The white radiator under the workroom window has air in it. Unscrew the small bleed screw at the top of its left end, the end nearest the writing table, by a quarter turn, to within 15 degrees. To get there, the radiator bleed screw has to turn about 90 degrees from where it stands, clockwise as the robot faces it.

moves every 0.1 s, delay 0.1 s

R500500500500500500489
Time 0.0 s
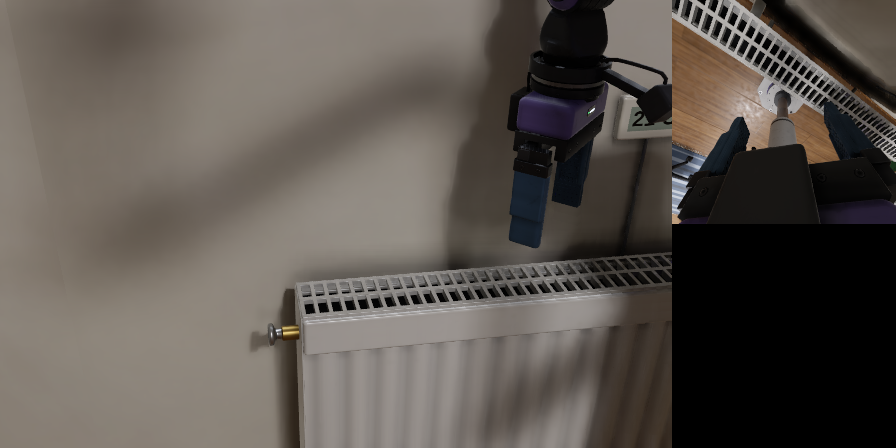C528 R551584409500600500560500580094e553459403

R496499497501499499500
R491498494502498498500
R489497491502498498500e493500471
R489497491503498498489e491498481
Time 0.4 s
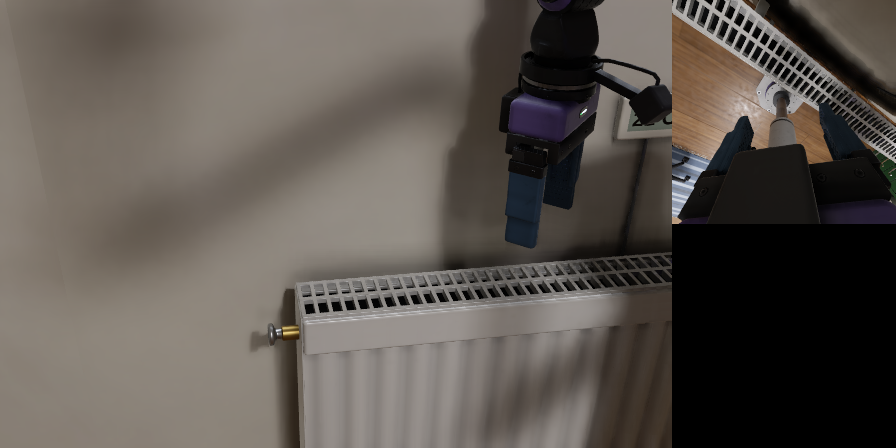C528 R548583407502600502558497582083e551460393

R489497492503498498500e488498487
R489498492502498498500e487498491
R489498492502499498500e487498492
R489498492503499498500e487498492
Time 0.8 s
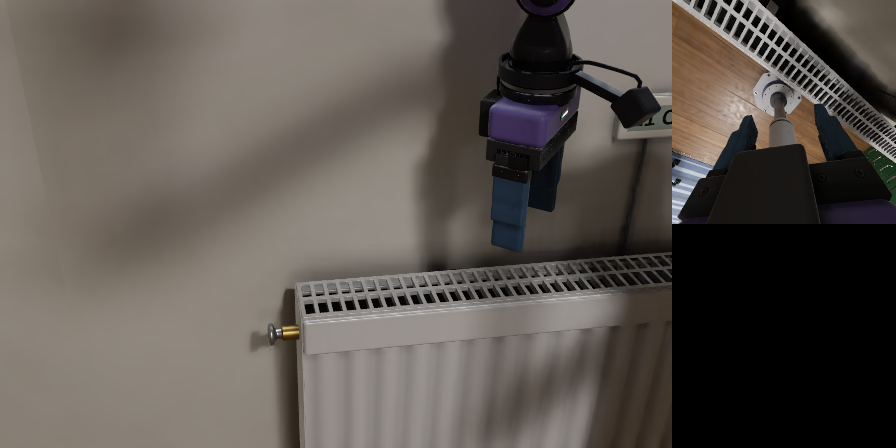C528 R543582404505600506555492583072e547459390

R490498492503498498500e487498492
R490498493502498498500
R489498493502499498500
R484498490503498498489
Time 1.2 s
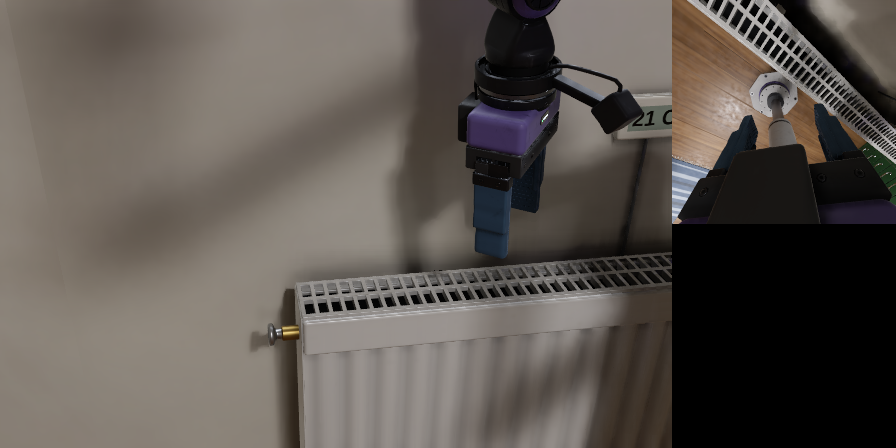C528 R538581400508599511552487584072e540458384

R472497483506495495500
R462497477508493493480
R457499477509493493500
R456501479509493493500
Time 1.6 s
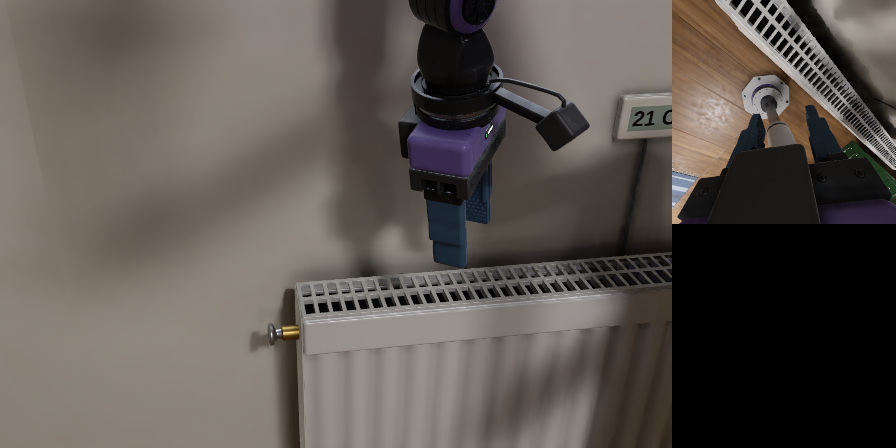C528 R523580391516596523543473586052e525459371

R457504481509493493500
R457507484508493493500e465517473
R456510487508493493500e464522479
R455514490509493494500e466528481
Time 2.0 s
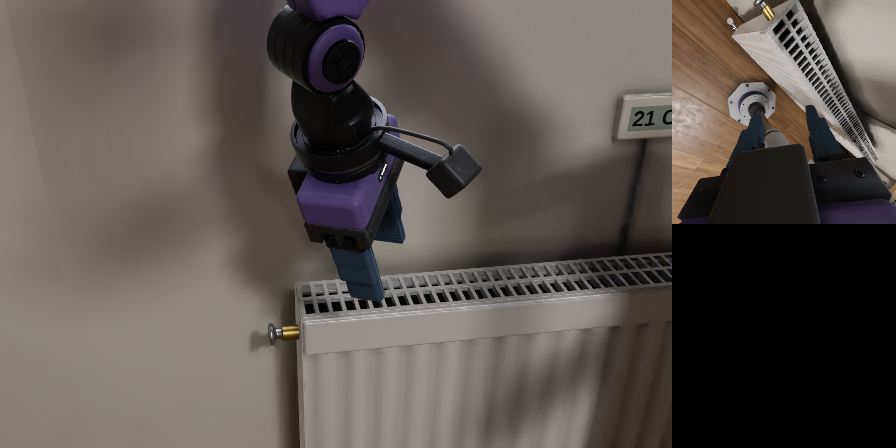C528 R504583384523590537530457585052e509467358

R454519494509493494500e468536484
R455523499509493493500
R458527504508492493500
R462529508508492493500
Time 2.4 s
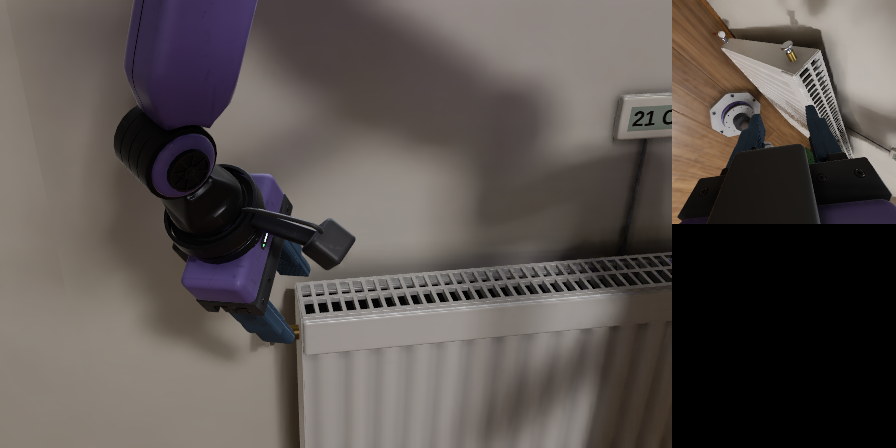C528 R486591383528582550518444581052e499480353

R470526510507494494500
R478520509505495496500
R488511506503497499500
hold
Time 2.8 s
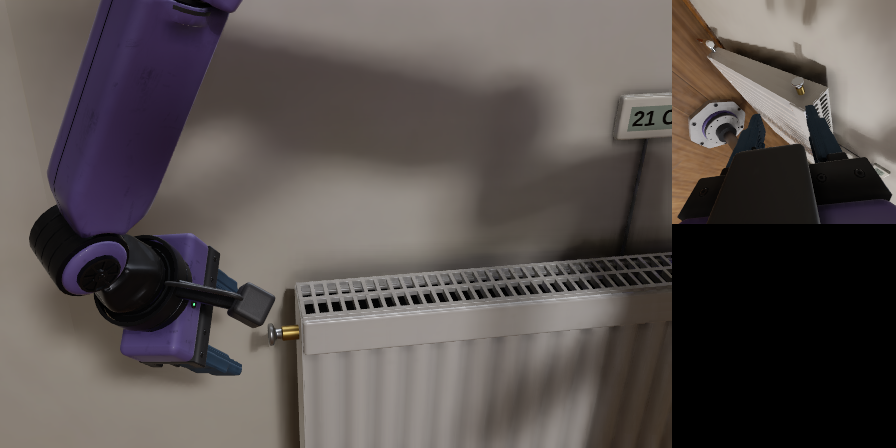C528 R475601386530574560506436577052e493500352

hold
R500500500500499500500
R500502502501499500500
R503508508504497500500
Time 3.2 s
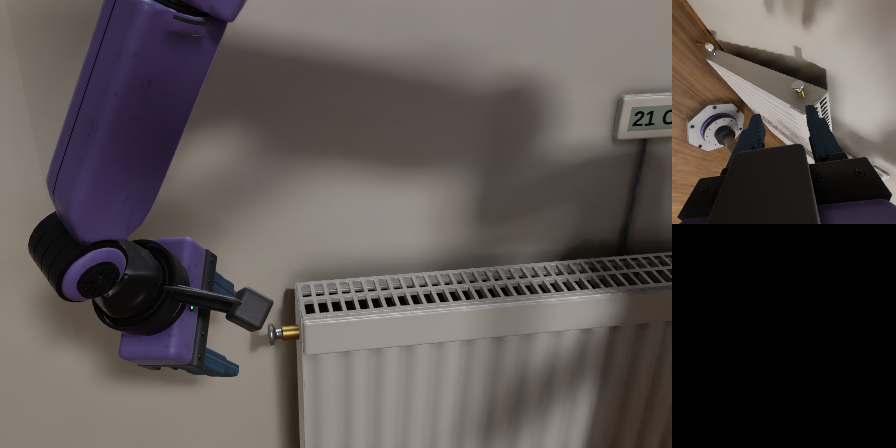C528 R475602387529574561506435576052e493502352

R507514517507495500500
R510519524509494499500
R510521529511493499500
R510522531512492500500
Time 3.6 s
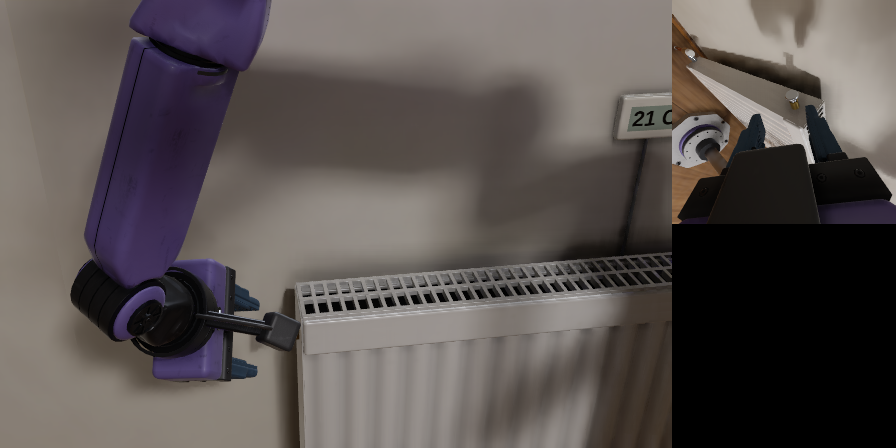C528 R478608395525566571500427568052e493508353

R509521530512492500500
R507517528511493499500
R505513523509495500500
R503510517
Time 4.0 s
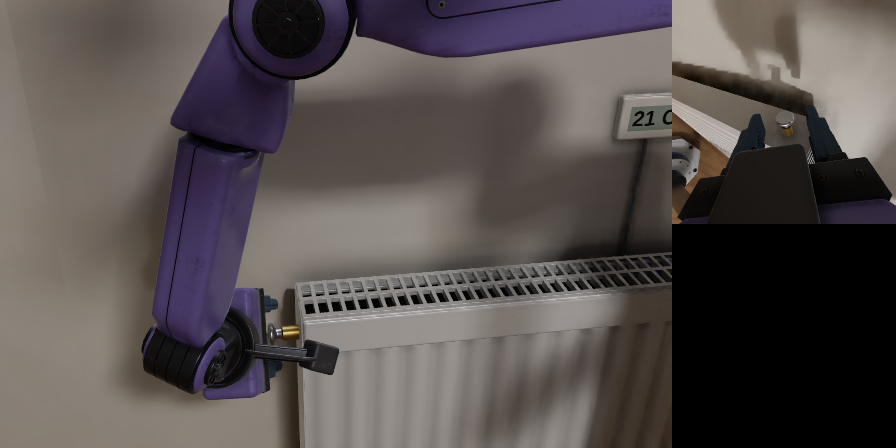C528 R481617408517553583492416554052e494522358

R502507511501499500500
R501503505
hold
hold
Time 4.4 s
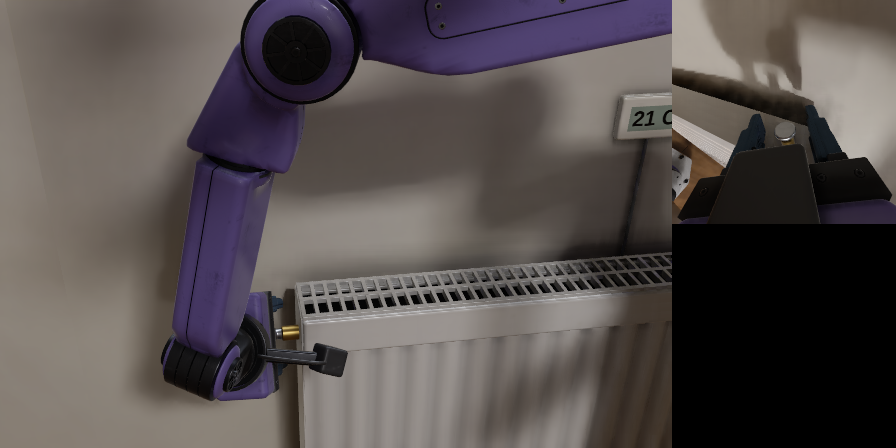C528 R482619412516551585492415552052e495526361

R500500500500500500460
R500500500500500500460
R500500500500500500460
R500500500500500500460
R500500500500500500477
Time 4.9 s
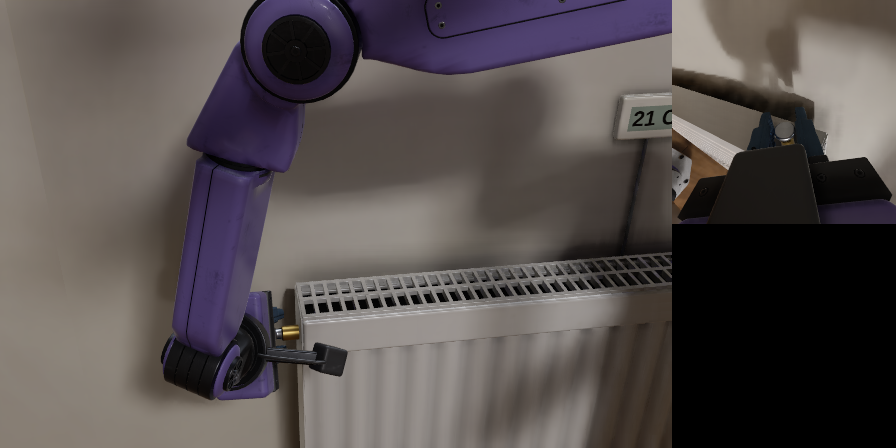C528 R482619412516551585492415552023e495526361

hold
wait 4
R500501500495500499500
R500502499489500498500
R500502499484500497500
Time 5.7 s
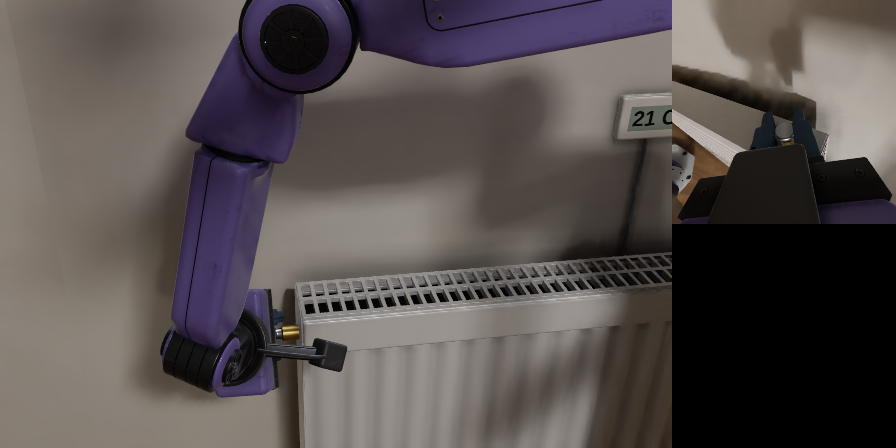C528 R482619412516557580491420559023e494523363

R500502498482500497500
R500502498482500497500
R500502498482500497500
R500502498481500497500
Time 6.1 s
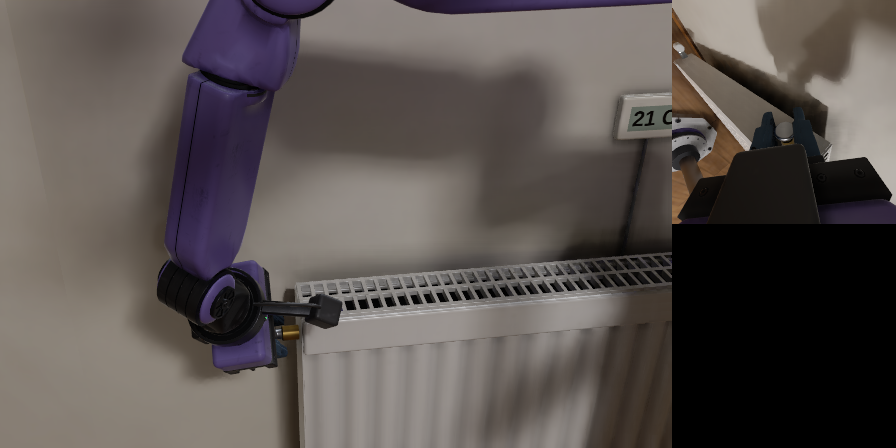C528 R482620411520576561487440579023e494514371

R501502497481500497500
R501502497482500497500
R501502497482500497500
R501501497484500498500
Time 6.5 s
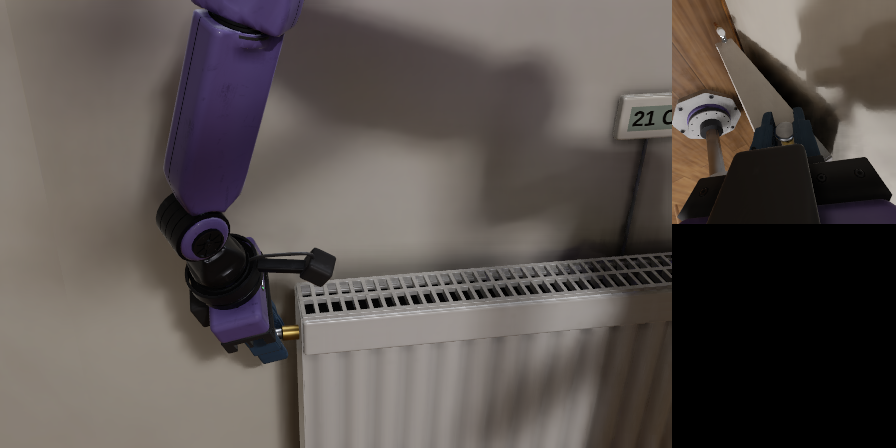C528 R482621410523588540485462591023e495509378

R501501498487500498514
R501501499493501499500
hold
hold
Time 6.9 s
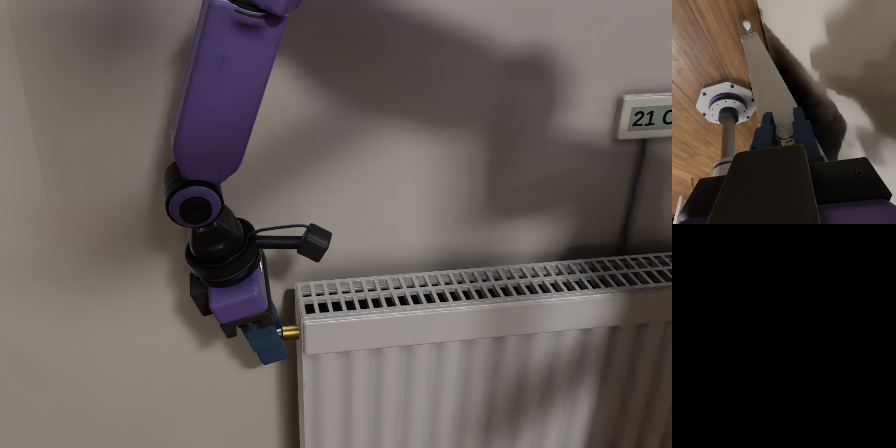C528 R482621409525593526484478596029e497508384

R500500500
hold
R500500500501500500500
R500500501505500500500
R500499502511500501500
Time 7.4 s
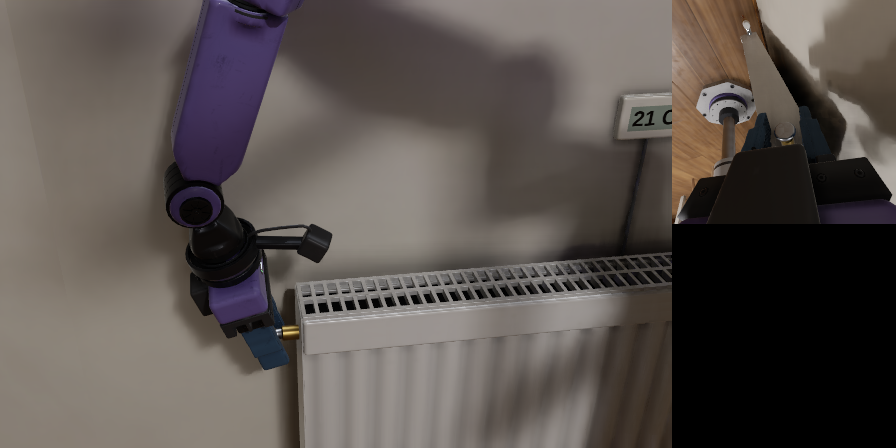C528 R483621409525593526485477596037e496508384

R500499502515500502500
R500499502518500503500
R499498503519500504500
R499498503519500503500
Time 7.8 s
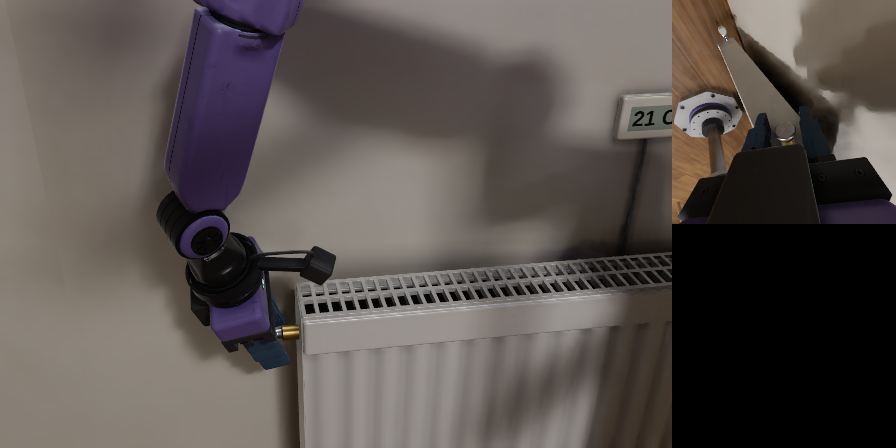C528 R483621410523586546486457589037e495510377

R499498503519500503500
R499498502519500503500
R499498502519500503500
R500498502518500503500
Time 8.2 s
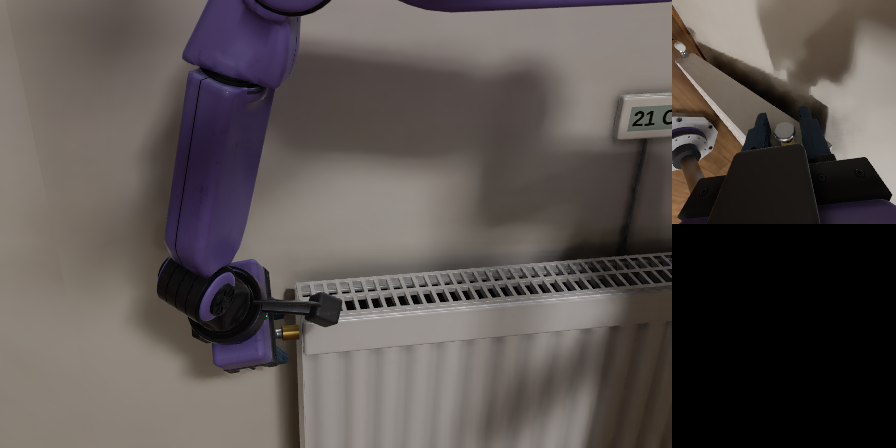C528 R482620412519570568488432573037e494516368

R500497501516500503500
R500498501513500502500
R500499501508500501500
hold
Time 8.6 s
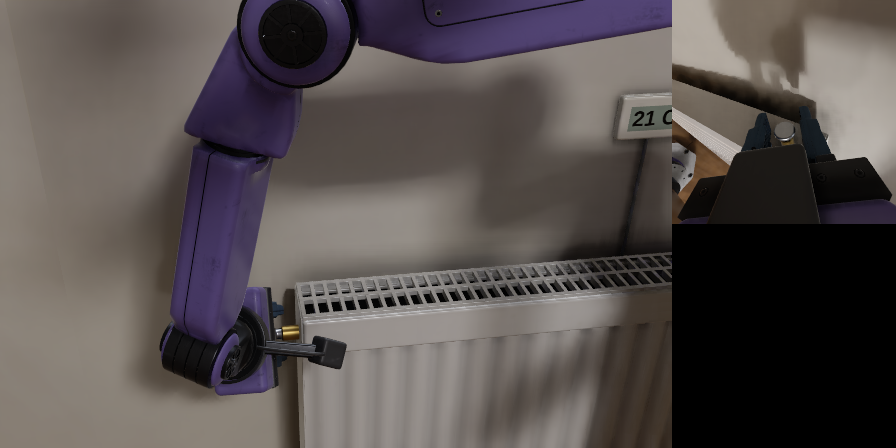C528 R482619412516551584492416553037e495526362

hold
R500500500500500500462
R500500500
hold
hold
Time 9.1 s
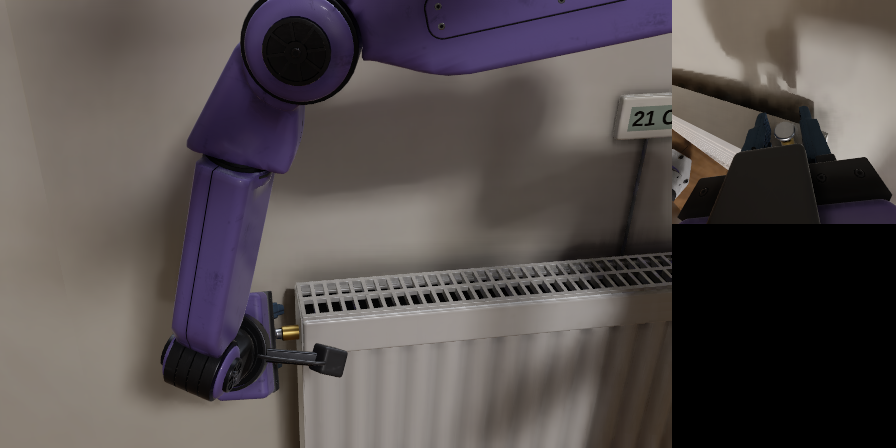C528 R482619412516550585492415552026e495526362

hold
hold
R500500500499500500500
R500501500494500499500
R500501499489500498500
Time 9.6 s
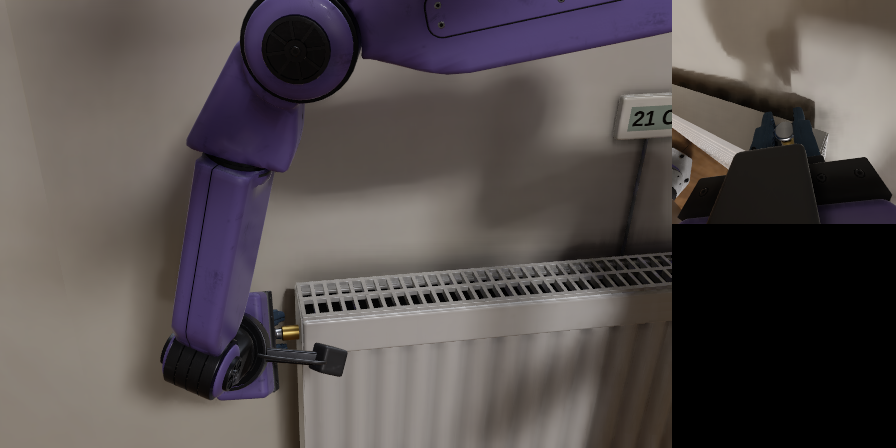C528 R482619412516552584492416553023e495526362

R500502499485500498500
R500502498482500497500
R500502498481500497500
R500502498482500497500
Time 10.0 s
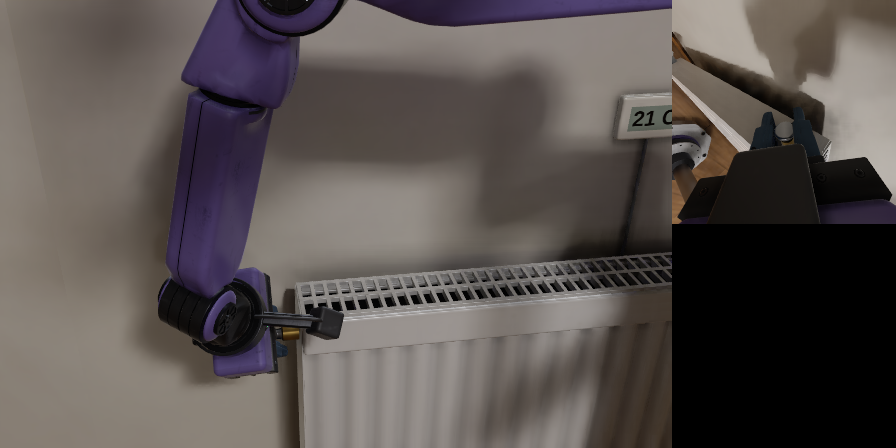C528 R482620411519572566488435575023e494515369

R500502497482500497500
R500502497481500497500
R500502497481500498500
R501501497482500498500
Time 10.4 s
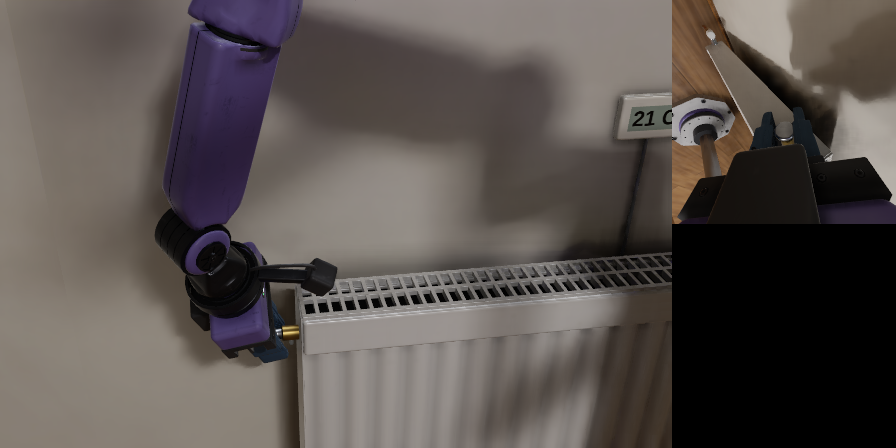C528 R482621410523587543485459590023e495509378

R500501497484500498500
R501501498488500498500
R500501499493500499500
hold
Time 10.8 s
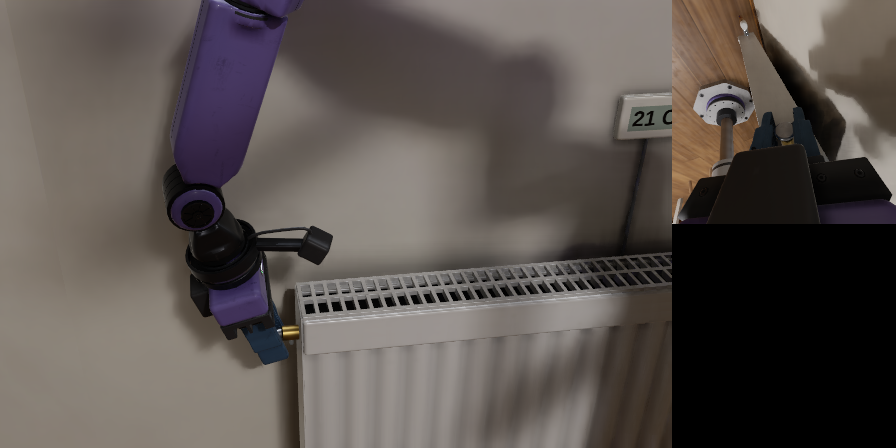C528 R483621409525593527484477596023e496508384

R500500500
hold
R500500500500500500529
hold
hold
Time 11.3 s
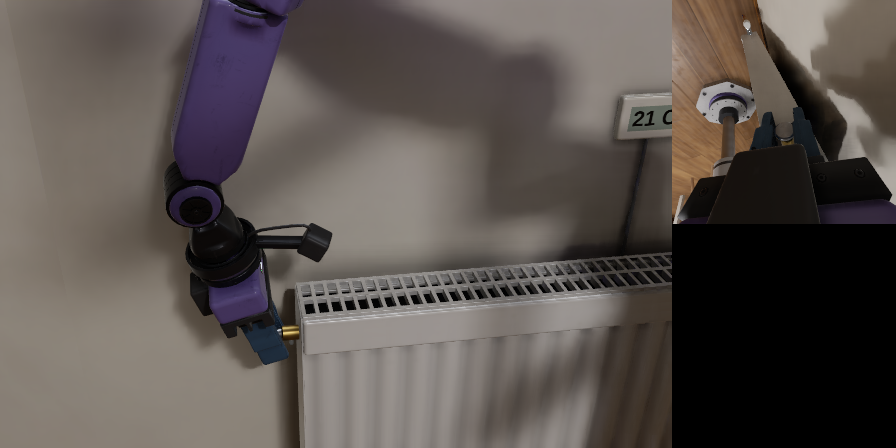C528 R483621409525593526484478596044e496508385

hold
R500499499
R498492497
R496484494
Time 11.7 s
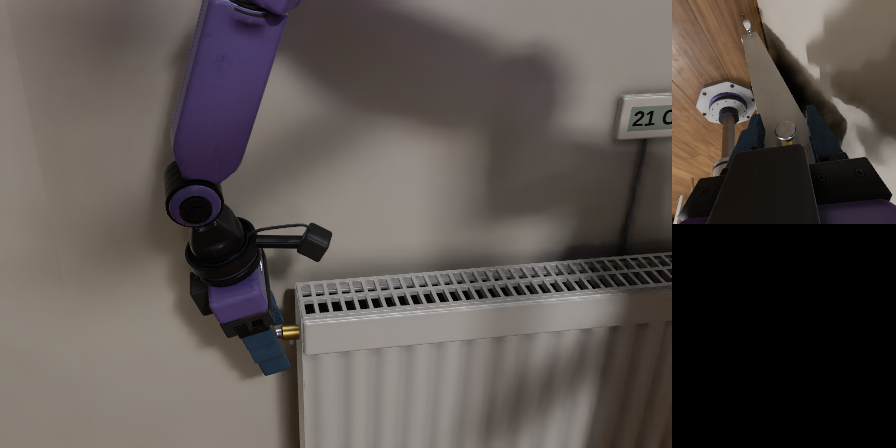C528 R482621409525593526484478596052e496507384

R494476490
R493471485
R494471481
R496474478500500500540
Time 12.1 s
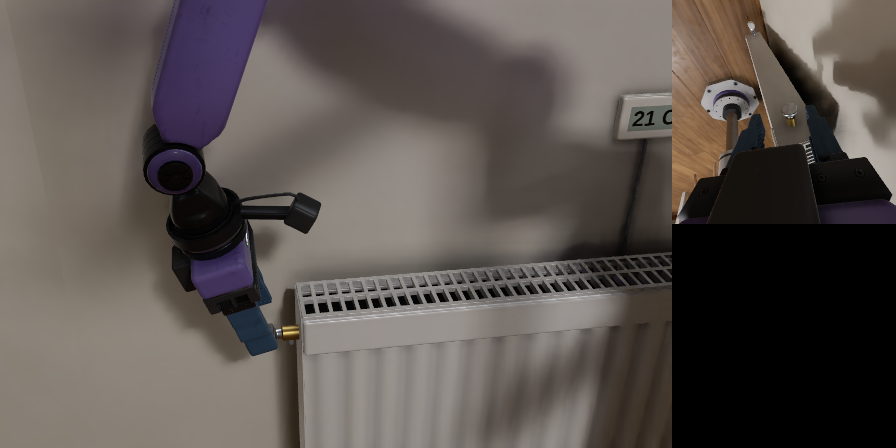C528 R480609404525593526484477596052e496498381

R497480479500500500540
R498486482500501499540
R500493490500501499540
R500498497500500500540
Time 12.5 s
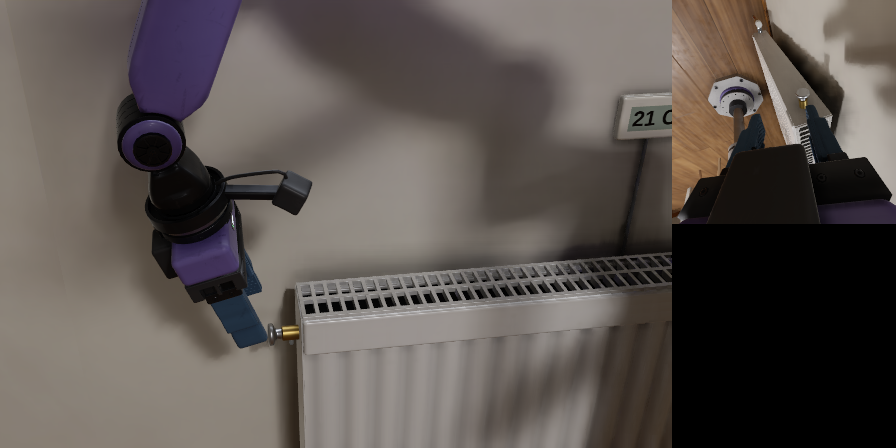C528 R479601395525593526485477596076e496489373

R500500500500500500518
hold
hold
hold
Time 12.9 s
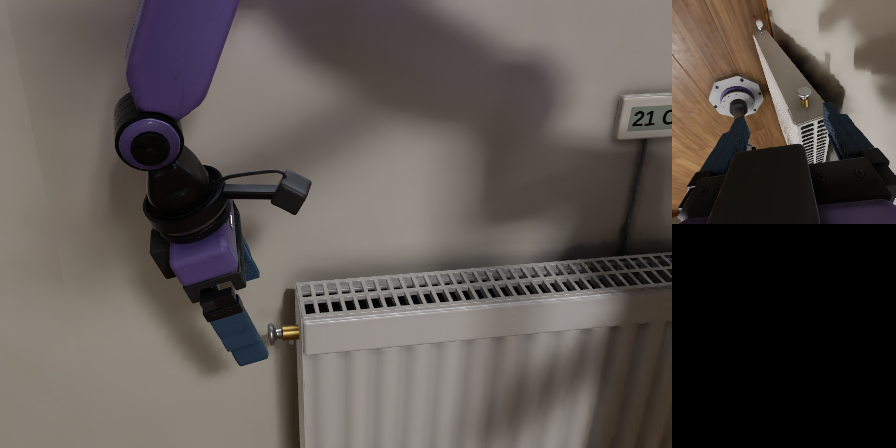C528 R479601395525593526485477596093e496489373

hold
hold
hold
hold
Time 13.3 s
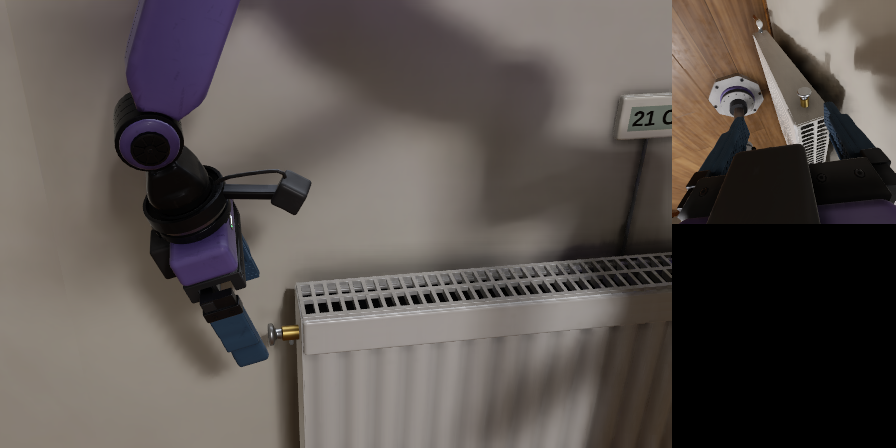C528 R479601395525593526485477596094e496489373

hold
hold
hold
hold
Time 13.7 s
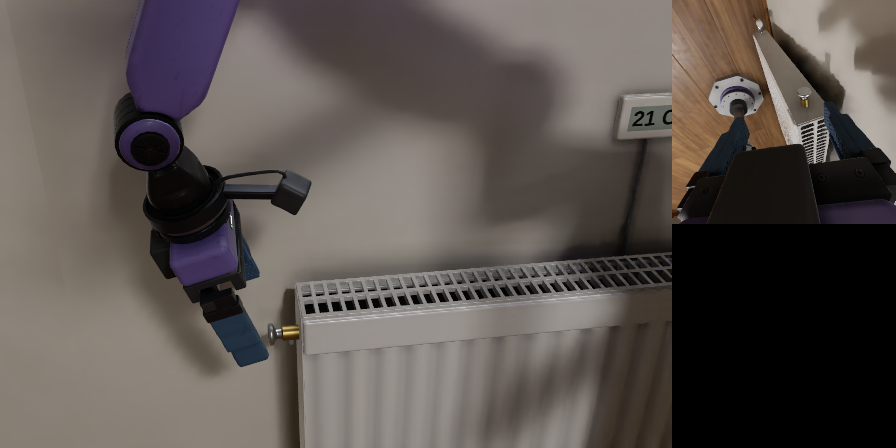C528 R479601395525593526485477596094e496489373

done
